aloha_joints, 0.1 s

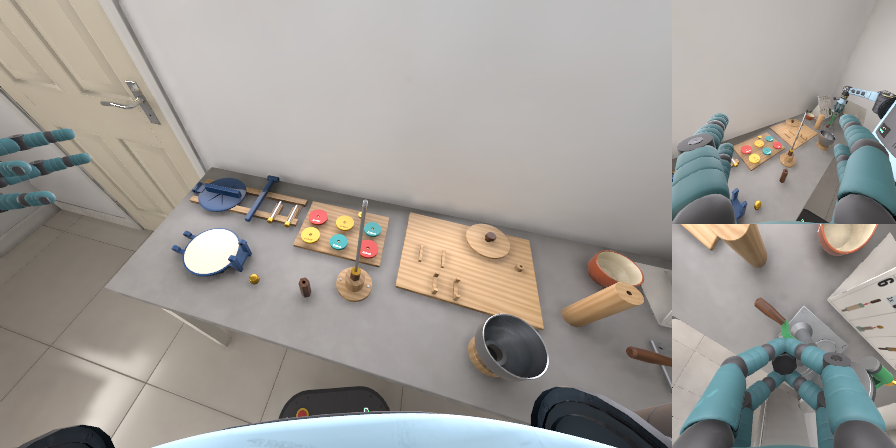R joints 82 116 -91 73 -86 83 -154, 170 -733 1001, -1 -3 -100, 35 -94 3, 0, tips 19 -3 130, 19 6 131, -19 5 130, -19 -4 130. L joints 3 50 37 100 -48 91 -128, 412 346 1231, 34 -94 -7, -90 -34 26, 112, tips 19 66 131, 19 -66 131, -19 -66 131, -19 66 131. Torso joints 751. Base. Camera 126 -5 1443, 61 -4 -79, -7 -100 0
[0.055, 0.872, 0.643, 1.751, -0.830, 1.586, -2.226, 1.00, 0.019, 0.066, 0.131, 0.019, -0.066, 0.131, -0.019, -0.066, 0.131, -0.019, 0.066, 0.131, 1.434, 2.033, -1.583, 1.266, -1.502, 1.444, -2.693, 0.00, 0.019, -0.003, 0.130, 0.019, 0.006, 0.131, -0.019, 0.005, 0.130, -0.019, -0.004, 0.130, 0.751, 0.000, 0.000, 0.000]

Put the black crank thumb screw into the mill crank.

[0.055, 0.872, 0.643, 1.751, -0.830, 1.585, -2.225, 1.00, 0.019, 0.066, 0.131, 0.019, -0.066, 0.131, -0.019, -0.066, 0.131, -0.019, 0.066, 0.131, 1.435, 2.026, -1.594, 1.254, -1.497, 1.435, -2.700, 0.00, 0.019, 0.020, 0.115, 0.019, -0.030, 0.104, -0.019, -0.029, 0.104, -0.019, 0.030, 0.103, 0.751, 0.000, 0.000, 0.000]
